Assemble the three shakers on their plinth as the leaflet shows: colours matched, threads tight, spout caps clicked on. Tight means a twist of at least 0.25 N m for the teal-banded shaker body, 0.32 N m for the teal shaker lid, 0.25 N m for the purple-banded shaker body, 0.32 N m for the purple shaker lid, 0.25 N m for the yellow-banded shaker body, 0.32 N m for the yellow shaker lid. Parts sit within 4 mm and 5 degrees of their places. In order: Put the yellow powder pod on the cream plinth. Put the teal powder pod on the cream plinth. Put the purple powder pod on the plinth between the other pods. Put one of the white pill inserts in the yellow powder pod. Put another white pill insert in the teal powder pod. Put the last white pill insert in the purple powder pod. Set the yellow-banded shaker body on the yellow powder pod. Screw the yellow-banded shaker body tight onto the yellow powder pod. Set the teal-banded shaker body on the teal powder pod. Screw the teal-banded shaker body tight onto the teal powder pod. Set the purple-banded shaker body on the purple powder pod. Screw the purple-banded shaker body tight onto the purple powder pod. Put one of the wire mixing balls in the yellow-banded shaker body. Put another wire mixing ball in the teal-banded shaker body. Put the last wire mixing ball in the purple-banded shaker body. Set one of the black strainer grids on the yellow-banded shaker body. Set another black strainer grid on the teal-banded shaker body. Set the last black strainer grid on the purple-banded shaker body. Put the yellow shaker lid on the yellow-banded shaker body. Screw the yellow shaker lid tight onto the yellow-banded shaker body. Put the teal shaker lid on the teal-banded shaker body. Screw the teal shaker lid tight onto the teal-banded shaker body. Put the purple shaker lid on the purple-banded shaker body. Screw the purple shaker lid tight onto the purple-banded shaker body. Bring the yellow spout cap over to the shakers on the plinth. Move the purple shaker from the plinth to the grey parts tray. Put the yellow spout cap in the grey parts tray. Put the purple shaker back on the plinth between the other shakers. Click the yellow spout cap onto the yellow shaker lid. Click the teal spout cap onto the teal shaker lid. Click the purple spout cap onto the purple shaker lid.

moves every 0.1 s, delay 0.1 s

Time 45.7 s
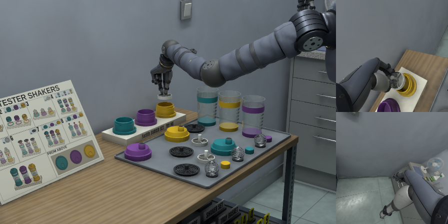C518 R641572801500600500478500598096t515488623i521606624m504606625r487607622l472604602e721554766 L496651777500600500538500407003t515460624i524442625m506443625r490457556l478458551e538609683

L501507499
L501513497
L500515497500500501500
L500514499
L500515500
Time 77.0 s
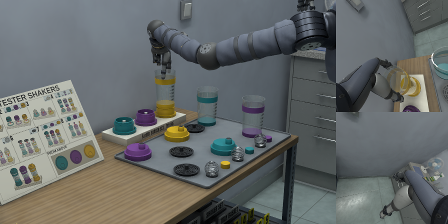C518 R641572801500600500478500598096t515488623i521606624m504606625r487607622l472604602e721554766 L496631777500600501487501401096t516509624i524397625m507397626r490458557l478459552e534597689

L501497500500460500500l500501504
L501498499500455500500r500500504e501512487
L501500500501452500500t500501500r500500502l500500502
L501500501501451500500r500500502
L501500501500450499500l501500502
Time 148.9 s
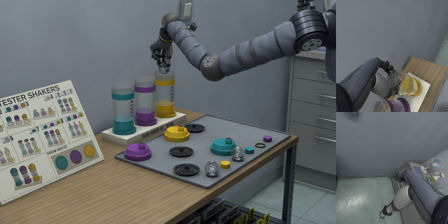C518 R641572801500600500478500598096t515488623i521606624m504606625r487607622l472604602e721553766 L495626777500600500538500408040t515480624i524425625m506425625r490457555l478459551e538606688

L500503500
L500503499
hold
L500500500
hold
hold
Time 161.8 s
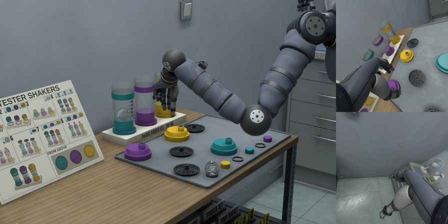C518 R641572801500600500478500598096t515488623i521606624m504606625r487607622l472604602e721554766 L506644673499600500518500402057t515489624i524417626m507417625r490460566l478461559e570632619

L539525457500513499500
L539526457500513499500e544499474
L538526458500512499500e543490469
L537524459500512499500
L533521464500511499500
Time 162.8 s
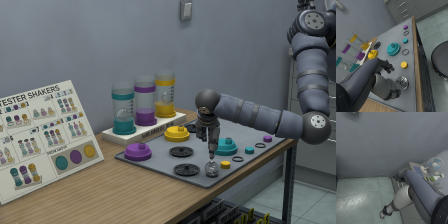C518 R641572801500600500478500598096t515488623i521606624m504606625r487607622l472604602e721554766 L534662642500600500487500401057t515489624i524417626m507417625r490460566l478461559e601629603

hold
L500503500
L500510499500500499500
L500518498
L500524499
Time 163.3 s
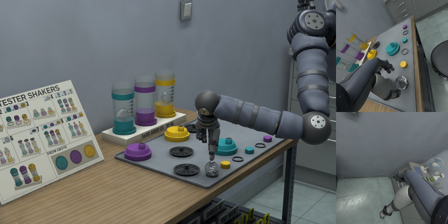C518 R641572801500600500478500598096t515488623i521606624m504606625r487607622l472604602e721554766 L534665642500600500487500401057t515489624i524417626m507417625r490460566l478461559e602629603

L500524500
L500518500
L500511500t500492500i500507500m500508500
L500508500t500488500i500512500m500512500
L500505500t500493500i500508500m500507500
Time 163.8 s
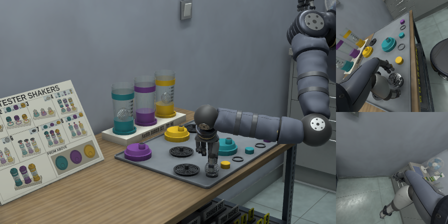C518 R641572801500600500478500598096t515488623i521606624m504606625r487607622l472604602e721554766 L534674642501600500487500401050t515486624i524420626m507421625r490460566l478461559e603631605

Lt500496499i500501499m499501499r500500499
Lt501491499i499501499m499502499r500500497l501500498
Lt501486497i499504499m500505498
Lt501488498r500500497l501500497
Lt501487497i499508499m500508498r500500497
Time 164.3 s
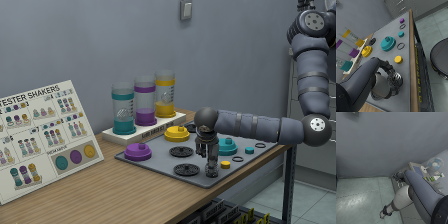C518 R641572801500600500478500598096t515488623i521606624m504606625r487607622l472604602e721554766 L534675642500600500487500401040t515480624i524424625m506424625r490460563l479461557e603631605

Lt501487498l501500498
L501497500r500500497l500500498
L500491500501500501500m500507499l500500498
L498480504501499501500
L494469512500498500500i500506499r500499497l500499498
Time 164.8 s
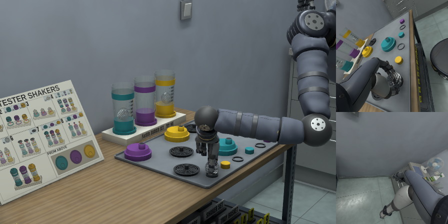C518 R641572801500600500478500598096t515488623i521606624m504606625r487607622l472604602e721554766 L534673642500600501487500401040t515480624i523425625m506425625r490460560l479460554e603631605

L488464523500496500500
L480468538500493500500e472505511
L475472549500491500500t500486497r500499499l500499498e464508518
L473473552500491500500e460506519
L473474551500491500500e458503521
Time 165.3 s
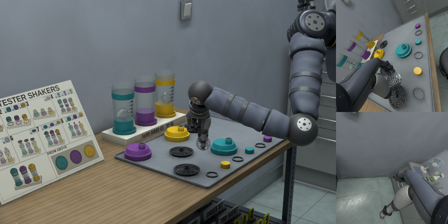C518 R641572801500600500478500598096t515488623i521606624m504606625r487607622l472604602e721554766 L524656660500600500499500400040t515480624i524425625m506425625r490459557l478459551e587632610

L473473551501491500500t501487498r500499499
L474473551501490500500
L474473551500490500500
L474473551500491500500
L473474551501491501500
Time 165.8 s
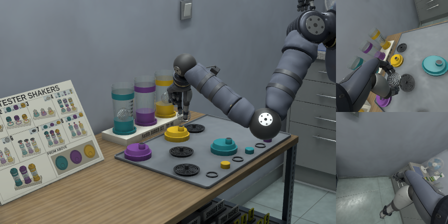C518 R641572801500600500478500598096t515488623i521606624m504606625r487607622l472604602e721554766 L508639691501600500518500402040t515480624i524425625m506425625r490458556l478459551e562629624

L474474551501491501500
L474473551500491500500
L474473551500490500500
L474473551501490501500
L474474552501491501500
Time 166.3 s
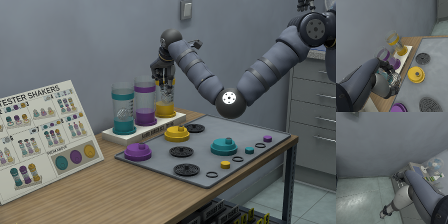C518 R641572801500600500478500598096t515488623i521606624m504606625r487607622l472604602e721554766 L495626716501600500534499406040t515480624i524425625m506425625r490458556l478459551e541616641

L474475552501491501500
L474481550501491501500
L476491546501491500500e484473537
L477499543501492500500e493485541
L482503536501494501500
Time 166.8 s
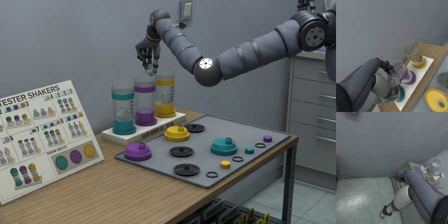C518 R641572801500600500478500598096t515488623i521606624m504606625r487607622l472604602e721554766 L481617743501600500549499413040t515480624i524425625m506425625r490458556l478459551e529598662

L488504526501496501500
L495504514
L500501505
hold
L501500500
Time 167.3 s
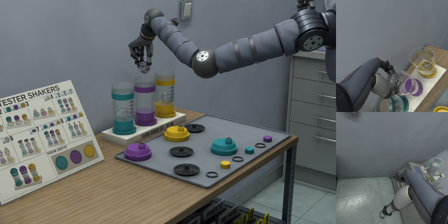C518 R641572801500600500478500598096t515488623i521606624m504606625r487607622l472604602e721554766 L476618752500600500554500416040t515480624i524425625m506425625r490458556l478459551e530598670

hold
hold
hold
L501500501
hold
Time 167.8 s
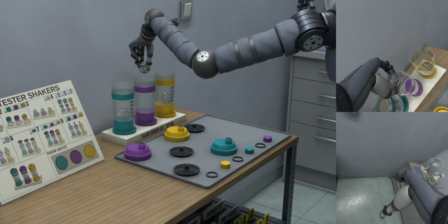C518 R641572801500600500478500598096t515488623i521606624m504606625r487607622l472604602e721554766 L476618752500600500553500415040t515480624i524425625m506425625r490458556l478459551e530598670

L500500500
hold
hold
L500508499
L500516499
L500518499
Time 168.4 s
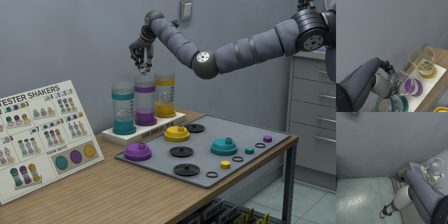C518 R641572801500600500478500598096t515488623i521606624m504606625r487607622l472604602e721554766 L476622752500600500553500415040t515480624i524425625m506425625r490458556l478459551e530599669

L500514499
L500510500t502486497i498507499r499499500
L501506500
L501504500
hold
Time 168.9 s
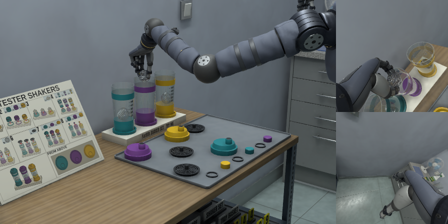C518 R641572801500600500478500598096t515488623i521606624m504606625r487607622l472604602e721554766 L476627752500600500553500415040t515480624i523425625m506425625r490457556l478459551e531601668

L500501500
hold
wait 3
Lm500508497
L500499499
hold
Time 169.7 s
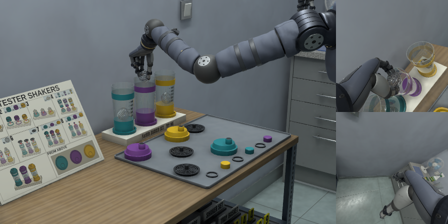C518 R641572801500600500478500598096t515488623i521606624m504606625r487607622l472604602e721554766 L476627752500600500553500415040t516480624i523425625m506426625r489457556l478459551e531602668

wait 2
Lt500493499i500503500m500504499
Lt500499500i500500501m500501500
Lt500501500i500499500m500499500
Lt500503500i500497500m500497500
Lt500503500i500496499m500496500
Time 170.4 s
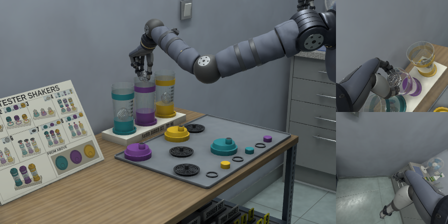C518 R641572801500600500478500598096t515488623i521606624m504606625r487607622l472604602e721554766 L476627752500600500553500415043t515482624i523424626m506424625r489457556l478459551e531601668

Lt500503500
Lt500503500r500500503l501502502
Lm500499500r500500504l501502505
L500496500r500501504l500501504
L501490499r501503504l500499504
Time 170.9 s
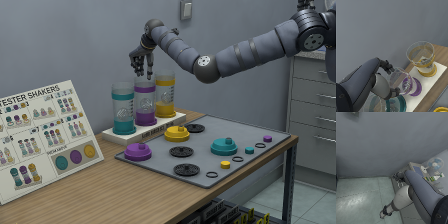C518 R641572801500600500478500598096t515488623i521606624m504606625r487607622l472604602e721554766 L476627752500600500553500415051t515486624i523420625m506421625r490457559l479461554e531601668

L511487498r500502505l500500504
L526487497m500499500r500502503l501501504
L540492496499499500500t500491500i500508500m500508500r500500503
L549498496t500488500i500512500m500511500r500500502
L550512497t500489500i500511500m500511500
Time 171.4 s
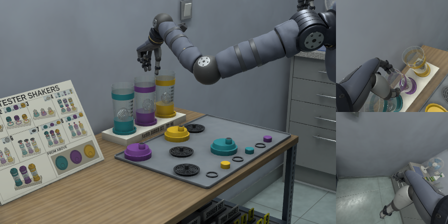C518 R641572801500600500478500598096t515488623i521606624m504606625r487607622l472604602e721554766 L491622750499600500554500416038t515480624i523427625m506427625r490460565l479461559e531603660

L545527497t500497500i500501500m500501500
L538539497i500501500m500502500
L531545498t500499500
L528547498t500493498i500505499m500505499r500500498l500499499
L528548498t500499500i500499500m501500500r500500501l500499500
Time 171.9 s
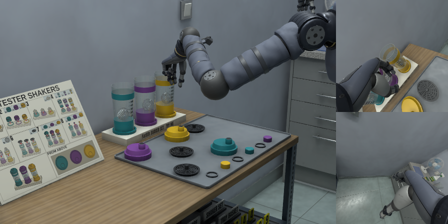C518 R641572801500600500478500598096t515488623i521606624m504606625r487607622l472604602e721554766 L510640749500600500554500416029t515475624i523431625m506432625r490460566l479461559e538615652

L527547498t500495499i500502500m500502500r500500499l500500499
L526547498t500502501i500500501m500499501r500500501l500500501
L522540498t500498500i500501500m500502500
L515528499t500503500i500499500m500499500
L509515499t500501500i501500500
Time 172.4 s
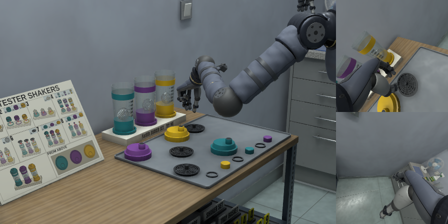C518 R641572801500600500478500598096t515488623i521606624m504606625r487607622l472604602e721554766 L523663748500600500554500416024t515472624i523433625m507433625r490460566l478461560e547626648

L504506500
L501501500
hold
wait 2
L498508500
L497517500501500500500
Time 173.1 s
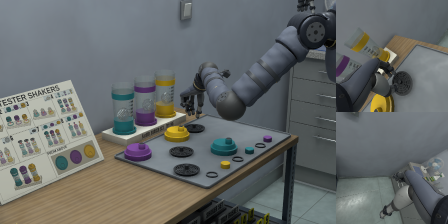C518 R641572801500600500478500598096t515488623i521606624m504606625r487607622l472604602e721554766 L524666748500600500554500416026t515473624i524433625m506432625r490460566l478461560e548627648

L498520500
L500518500
L501513500
L500508500t500497500i499504500m500504500
L500505500
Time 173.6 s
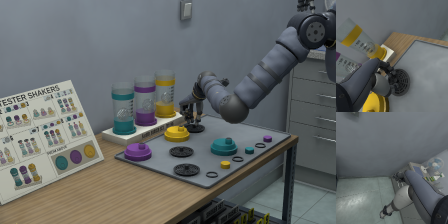C518 R641572801500600500478500598096t515488623i521606624m504606625r487607622l472604602e721554766 L524675748500600501554500416025t515473624i524433625m506432625r490460566l478461560e551629648

L500504500t500497500i500505500m500504500
Lt500497500i500505500m500505500
Li500505500
Lt500497500i500505500m500505500
Lt500497500i500505500m500505500
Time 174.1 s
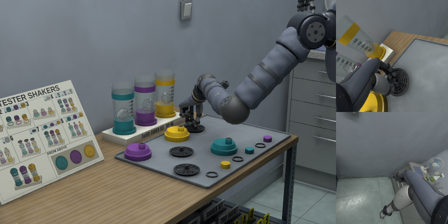C518 R641572801500600500478500598096t515488623i521606624m504606625r487607622l472604602e721554766 L524677748500600501554500416013t515469624i524441625m506440625r490460566l478461560e551629648

Lt500497500i500505500m500505500
Lt499496500i500506500m500505500
Lt500501500i500500499m500505500
Lt500499500i499503499m500501500
Lt501493498i498505498m500502499r500500499l501500499
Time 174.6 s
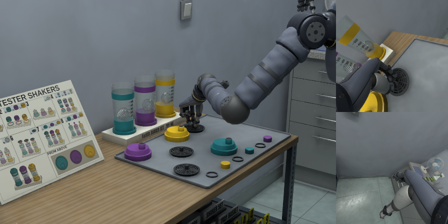C518 R641572801500600500478500598096t515488623i521606624m504606625r487607622l472604602e721554766 L524676748500600501554501416007t515468624i524444626m506447625r490460566l478461560e551629648

Lt502486496i498508498m499503497r500500497l501500497
Lt501490497i499506498m500502498
Lt502489497i499507498m500503499r500500497l501500497
Li498508497m500502499r500500497l501500498
Lt502488497m500503499l500500498
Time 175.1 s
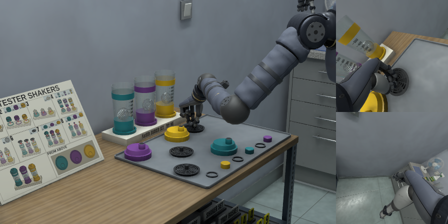C518 R641572801500600500478500598096t515488623i521606624m504606625r487607622l472604602e721554766 L524676748500600501554501416004t515465624i524445626m506448624r490460562l479460556e551629648

Li498509497r500500497l500500498
L500499500l500500498
L500493500499500500500t502488496r500499497l500499498
L500485500
L498471502
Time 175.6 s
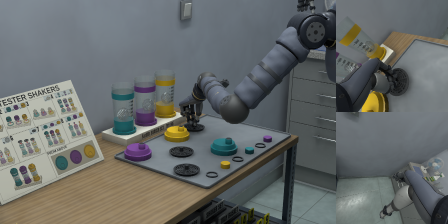C518 R641572801500600500478500598096t515488623i521606624m504606625r487607622l472604602e721554766 L524673748500600500554500416003t515465624i525445626m507448624r490459558l479460553e550628648

L496458504r500499498l500499498
L492448508
L489444511
L488441513r499498499
L488442513
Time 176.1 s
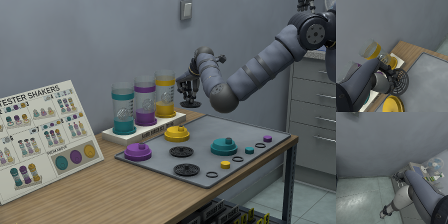C518 R641572801500600500478500598096t515488623i521606624m504606625r487607622l472604602e721554766 L519646753500600500554500416003t515465624i525445626m507448624r490458556l478459551e541619655

L488442513t503489497
L486443514
L479451521
L471462529
L465476536t503488496i497510496
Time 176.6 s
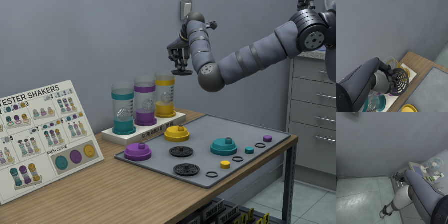C518 R641572800500600500478500598096t515488623i521606624m504606625r487607622l472604602e721554766 L509618763500600499554499416003t515465624i525445626m507448624r490457556l478459551e534607673

L463487539t503486495i497511496m499504498
L471493531t503484494i497512495
L481496520
L491498509
Li496513495
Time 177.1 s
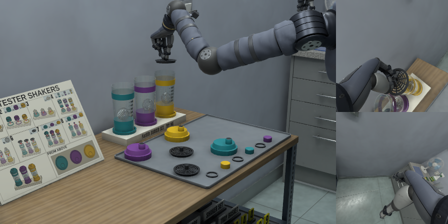C518 R641572801500600500478500598096t515488623i521606624m504606625r487607622l472604602e721554766 L495614777501600499554499416001t515463624i525445626m506450624r490457556l478459551e536599690

Lt504488496i496512495m500501500
Lt503491497m500500501
hold
Li497512496
L500502500501501499500t504490497i497511496m500499500
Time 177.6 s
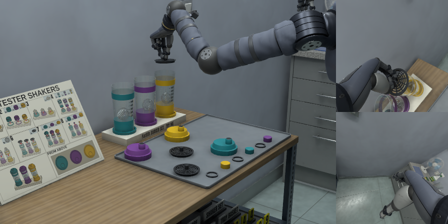C518 R641572801500600500478500598096t515488623i521606624m504606625r487607622l472604602e721554766 L495614777500600500554500416002t515464624i525445626m506450624r490457556l478459551e536600690

L499507499504501497500
L498512498505500495500
L498515498505499494500
L499516498503499494500
L501515499501500496500
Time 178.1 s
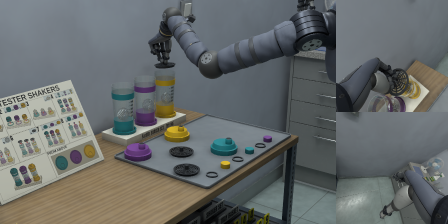C518 R641572801500600500478500598096t515488623i521606624m504606625r487607622l472604602e721554766 L495621777509599507554501416002t515464624i525444626m506449624r490457556l478459551e536603687

L501511500499500498500
L501506500
L498503501
L495502502
L495502502501500501500
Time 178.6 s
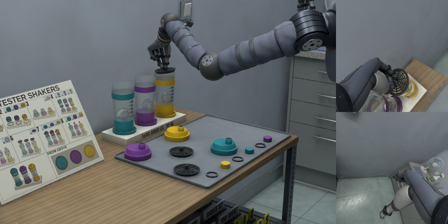C518 R641572801500600500478500598096t515488623i521606624m504606625r487607622l472604602e721554766 L494624777511599506554499416002t515464624i525444626m506449624r490457556l478459551e537604687

L498502500502500504500i497512495m501499501
L502502499503500507500
L503501498503500507500
L504502498503500505500
L503503499
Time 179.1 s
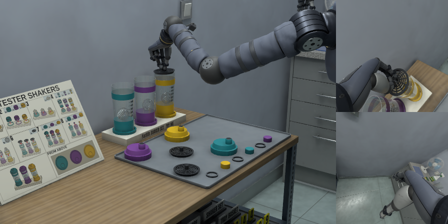C518 R641572801500600500478500598096t515488623i521606624m504606625r487607622l472604602e721554766 L494625777501599511554508416002t515464624i525445626m506449624r490457556l478459551e537607683

L502503500
L501502500
hold
hold
Lt503492498i497509497
Lt501497499i499503499
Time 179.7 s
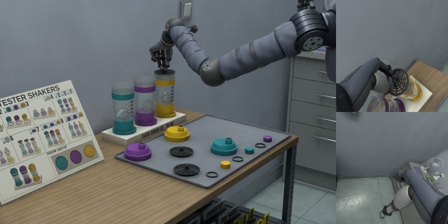C518 R641572801500600500478500598096t515488623i521606624m504606625r487607622l472604602e721554766 L495626777501599511554509416002t515464624i525445626m506449624r490457556l478459551e537608682

Lt500501500i500499500m500499500
Lt500502500i500498500m500498500
Lt500503500i500497500m500496500
Lt500504500i500496500m500495501
Lt500508500i499491499m500486501r500502504l500500503
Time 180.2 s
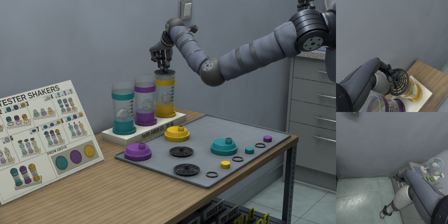C518 R641572801500600500478500598096t515488623i521606624m504606625r487607622l472604602e721554766 L495626777501599511554509416010t515468624i525441626m506446624r490457556l478459551e537608682

Lt500505500i499493499m500489501r500501504l500501503
Lt500502500i499496499r500502507l501502506
Lr500500504l501501503
L500499500499500500500r500500503l500500503
L500493501494500501500r500500502l500500502
